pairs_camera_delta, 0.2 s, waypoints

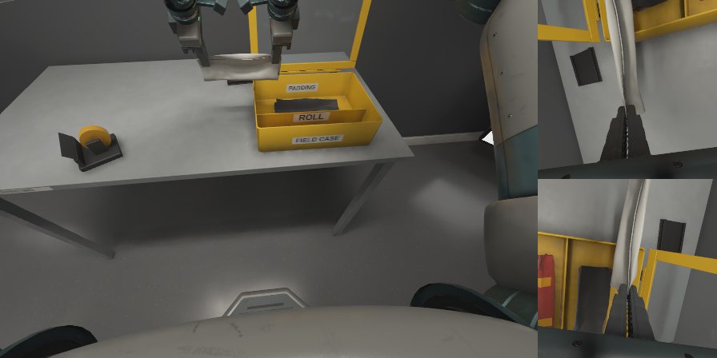R 20 -377 646, -5 9 99, -8 -99 9, 3. L -194 -362 635, -5 9 99, 8 99 -9, 3. Base. Head -6 54. Camera 1386, 0 -58 -82

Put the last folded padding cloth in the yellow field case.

R: position x=+0 y=+0 z=+0 rotation rx=-0.1 ry=+0.1 rz=+0.0 grip=-3 | L: position x=+0 y=+0 z=+0 rotation rx=-0.1 ry=+0.1 rz=+0.0 grip=-2 | base forward=+3 left=-53 turn_left=+0.0
